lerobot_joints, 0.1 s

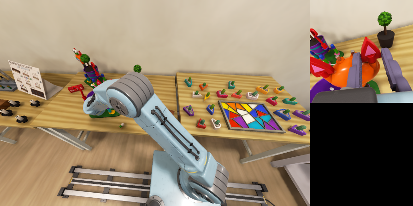R joints -62 43 5 92 -131 83 115, 483 518 273, 99 3 -10, 3 -100 -6, 30. Torso joints 513. Base. Camera 15 191 695, 63 6 -78, 10 -100 0
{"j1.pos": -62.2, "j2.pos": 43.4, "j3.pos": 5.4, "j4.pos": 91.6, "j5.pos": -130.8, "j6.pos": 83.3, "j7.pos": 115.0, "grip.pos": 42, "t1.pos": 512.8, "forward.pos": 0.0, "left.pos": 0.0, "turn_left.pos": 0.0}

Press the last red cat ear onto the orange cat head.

{"j1.pos": -61.7, "j2.pos": 42.9, "j3.pos": 5.9, "j4.pos": 92.0, "j5.pos": -130.3, "j6.pos": 82.4, "j7.pos": 115.0, "grip.pos": 62, "t1.pos": 512.5, "forward.pos": 0.0, "left.pos": 0.0, "turn_left.pos": 0.0}
